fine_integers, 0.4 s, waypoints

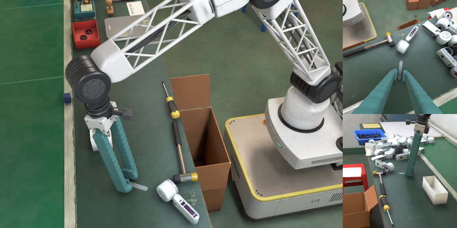R 880 344 29, -14 8 -99, 51 86 0, 22. Camera 871 995 1034, -14 -66 -74, -98 19 1
88021,34447,2886,-7840,-28818,-639,2180

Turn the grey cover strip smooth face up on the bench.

88009,34458,2164,-7847,-28922,-646,2180
